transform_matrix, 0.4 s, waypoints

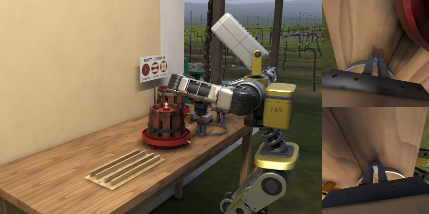R 292 -335 14, 3 16 -99, -98 17 0, 14. L 328 -131 14, -3 -15 -99, 98 -18 0, 14. Base. Camera -215 1405 598, 44 -86 -26, -89 -46 -1
right matrix: -0.171 -0.985 0.032 0.292 -0.972 0.174 0.158 -0.335 -0.161 -0.004 -0.987 0.014; gripper: 0.014
left matrix: 0.179 0.983 -0.029 0.328 0.971 -0.182 -0.155 -0.131 -0.158 0.000 -0.988 0.014; gripper: 0.014
base: 0.000 0.000 0.000

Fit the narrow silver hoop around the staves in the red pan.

right matrix: -0.170 -0.985 0.033 0.293 -0.972 0.173 0.158 -0.332 -0.161 -0.005 -0.987 0.046; gripper: 0.000
left matrix: 0.181 0.983 -0.029 0.329 0.971 -0.183 -0.155 -0.128 -0.157 0.000 -0.988 0.046; gripper: 0.000
